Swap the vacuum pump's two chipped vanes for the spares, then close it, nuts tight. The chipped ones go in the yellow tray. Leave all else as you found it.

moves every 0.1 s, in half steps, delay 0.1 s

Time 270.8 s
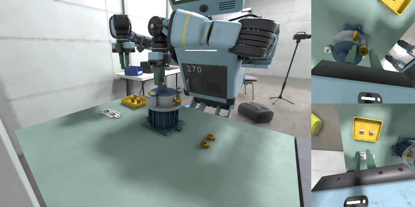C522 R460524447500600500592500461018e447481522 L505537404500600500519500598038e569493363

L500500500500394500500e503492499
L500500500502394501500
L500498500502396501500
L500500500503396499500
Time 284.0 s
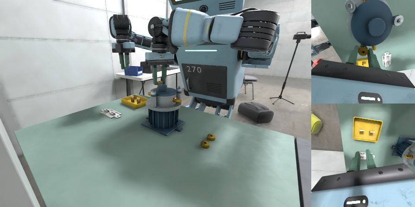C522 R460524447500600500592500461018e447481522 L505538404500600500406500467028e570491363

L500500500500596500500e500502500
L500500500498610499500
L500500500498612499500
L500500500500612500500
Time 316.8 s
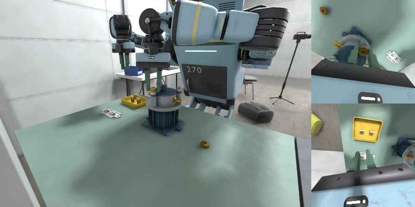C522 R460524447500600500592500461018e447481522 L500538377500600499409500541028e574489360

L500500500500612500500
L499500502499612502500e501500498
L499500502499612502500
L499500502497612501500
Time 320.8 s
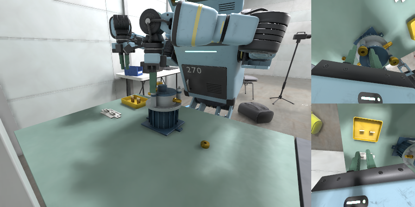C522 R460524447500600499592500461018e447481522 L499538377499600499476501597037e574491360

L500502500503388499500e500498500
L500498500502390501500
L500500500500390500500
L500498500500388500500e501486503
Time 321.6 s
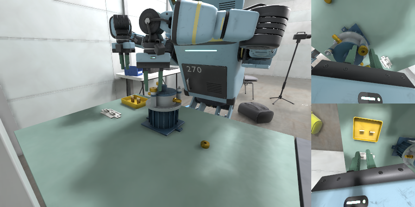C522 R460525447500600500592500461018e447481522 L500538377500600499403500477037e574489360

L500500500500422500500
L502498501500456500485
L500498500500492500500
L500500500500524500500
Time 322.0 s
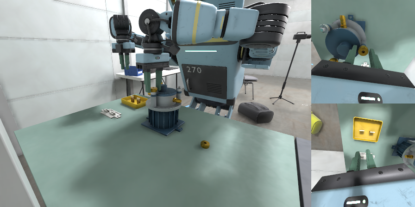C522 R460524447500600500592500461018e447481522 L500538377501600499424500435028e574488360

L500500500500564500500
L500500500500596500500
L500500500500610500494e500500500
L500500500499612502500
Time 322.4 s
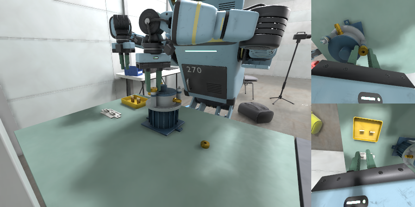C522 R460525447500600500592500461018e447481522 L500538377500600500402500481028e574489360

L500500500499612502500
L500500500497610501500
L500500500497612501500e501502498
L500500500500612500500
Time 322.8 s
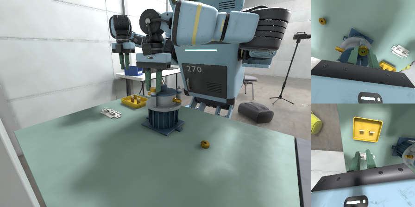C522 R460525447500600500592500461018e447481522 L500538377499600499427500568028e574490360

L500500500500612500500
L497500501498612499500e499502502
L497500501497612501500
L499500502499612502500
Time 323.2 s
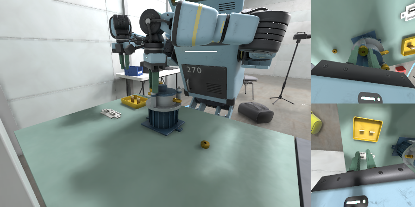C522 R460524447500600500592500461018e447481522 L500538377500600500501500600028e574491360

L499500502500612500500e500502500
L499500502498612499500
L499500502499610502500
L499500502499612502500
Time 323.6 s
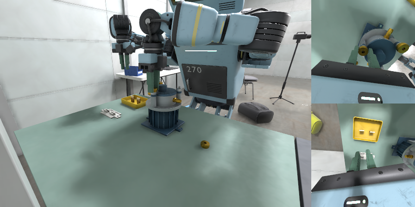C522 R460524447500600500592500461018e447481522 L500538377500600500567500574028e574492359

L499502502499612502500e500498500
L499502502497612501500
L499502502497612501500
L500502500499612502500
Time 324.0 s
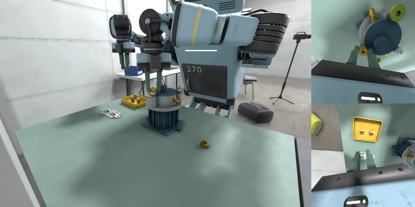C522 R460524447500600500592500461018e447481522 L500538377500600501600500501028e574493360

L500502500499612502500
L500502500499612502500e501502498
L499502502499612502500
L499502502499606502500
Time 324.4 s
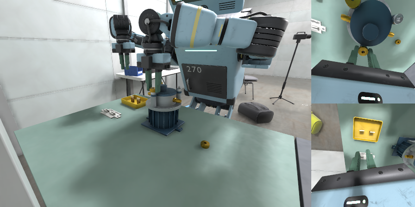C522 R460525447500600500592500461018e447482522 L500538377501600500560500420028e573494360

L500500500499580502500e500496500
L500500500500548500500
L500500500500522500500
hold
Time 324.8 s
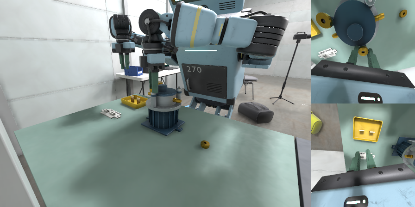C522 R460524447500600500592500461018e447481522 L500538377501600500523500403028e573493360

hold
L499500502500486500510
L499500502500468500500
L500500500500438500500
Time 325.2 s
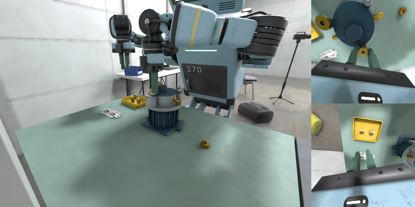C522 R460525447500600500592500461018e447481522 L500538378501600500529500404038e573494360

L501500498500410500500
L500502500502396501500e501494498
L500500500502394501500
L500498500501394498500
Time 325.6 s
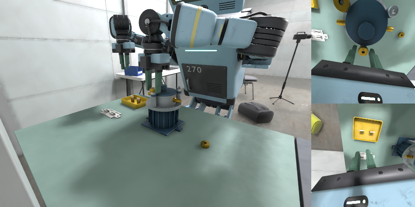C522 R460525447500600500592500461018e447482522 L500539377500600500587500451038e574493359

L500498500503396499500
L500502500502396501500e504498497
L500502500500394500500
L500500500501394498500
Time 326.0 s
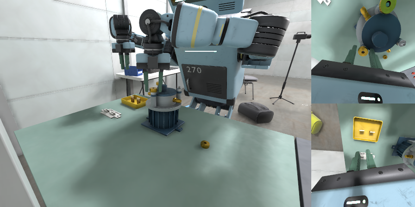C522 R460525447500600500592500461018e447482522 L500538377499600500596500527038e574493359

L500500500503396499500e500496500
L500500500500396500500
L500500500500394500500
L500500500503394499500e500496500
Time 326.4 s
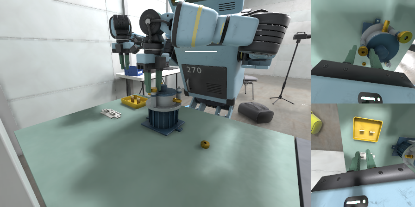C522 R460524447500600500592500461018e447482522 L500538377499600500558500581038e574492359

L500500500503394499500
L500500500500394500500
L500498500500396500500e499490502
L500500500500396500500
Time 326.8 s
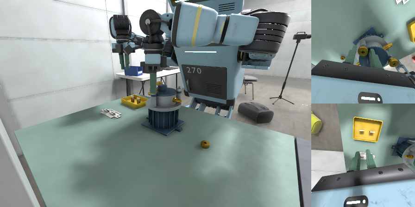C522 R460524447500600500592500461018e447482522 L500538377499600500483500599038e574491359

L498500499502394501500
L500502500503394499500
L501500498502396501500e500492500
L500500500500396500500
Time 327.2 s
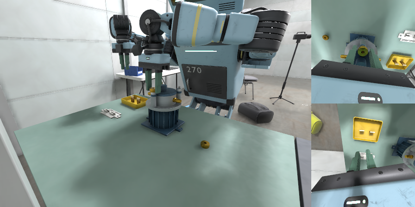C522 R460525447500600500592500461018e447482522 L499538377500600500418500558038e574490360

L500500500500394500500
L499500502503394499500e499494502
L500500500502396501500
L500498500500396500500
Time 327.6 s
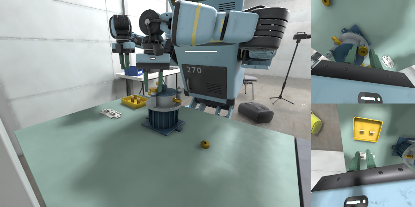C522 R460525447500600500592500461018e447482522 L499539377500600500401500483038e574489360

L502500501500400500500e502490501
L502500501502424501500
L500500500502456501478
L500502500501492498500
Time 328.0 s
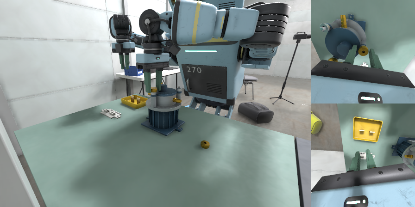C522 R460524447500600500592500461018e447481522 L500538377500600500430500428038e574488360

L500500500500524500500
L500500500500562500500
L500500500500594500500
L500500500497606501500e500500500
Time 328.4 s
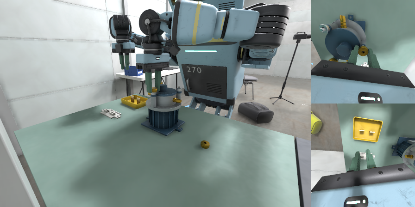C522 R460525447500600500592500461018e447481522 L500538377501600500413500451028e574489360

L500500500497608501500
L500500500499608502500
L500500500499608502500
L499500502499608502500e501500498
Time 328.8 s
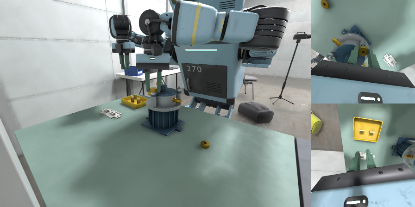C522 R460525447500600500592500461018e447481522 L500539377500600499407500538028e574491360

L499500502499608502500
L499500502499608502500
L500500500499608502500
L499500502500608500500e500502500
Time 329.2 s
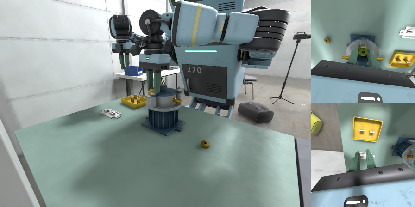C522 R460524447500600500592500461018e447481522 L500539377500600500454500589028e574492359

L499500502500608500500
L499500502499610502500
L499500502499610502500e500500500
L499500502497608501500
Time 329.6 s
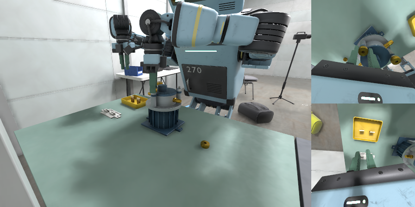C522 R460524447500600500592500461018e447481522 L500539377499600501542500591028e574492359

L499500502497608501500
L499500502497608501500
L499500502497608501500
L499500502497608501500e500498500
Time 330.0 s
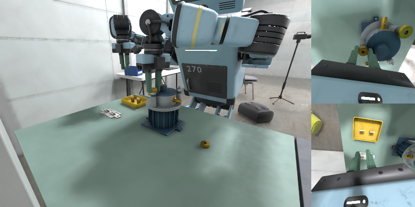C522 R460525447500600500592500461018e447481522 L500539377500600501591500542028e574493360

L499500502499608502500
L499500502499608502500
L499500502499608502500e500502500
L499500502499608502500
